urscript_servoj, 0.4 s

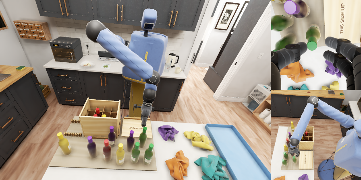R joints 116 -4 -115 98 -60 22 1, 659 226 306, 0 0 -100, -98 -19 0, 33, tips 0 -28 176, 15 27 178, -15 27 178. Torso joints 856. Base. Camera 1250 306 1016, -77 -22 -59, -34 94 9
servoj([2.0303, -0.0653, -2.0133, 1.7086, -1.0450, 0.3885, 0.0121])
rq_move(200)
set_thumb([0.000, -0.028, 0.176])
set_index([0.015, 0.027, 0.178])
set_middle([-0.015, 0.027, 0.178])
set_torso([0.856])
set_base([0.000, 0.000, 0.0000])

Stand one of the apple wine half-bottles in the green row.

servoj([2.0257, -0.0921, -2.0088, 1.6818, -1.0431, 0.3875, -0.0069])
rq_move(201)
set_thumb([0.000, -0.028, 0.177])
set_base([0.000, 0.000, -0.0001])
